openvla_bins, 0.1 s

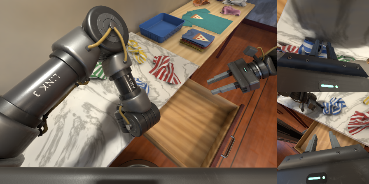R 287 -22 487, -76 38 52, 0 -81 58, 40. L -33 71 628, 1 -8 100, -100 0 1, 25. Base. Head 0 54. Camera 1392, 0 -58 -81

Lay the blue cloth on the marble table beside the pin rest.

128 128 128 128 128 128 92 128 128 128 128 128 128 0 128 128 128 128 128
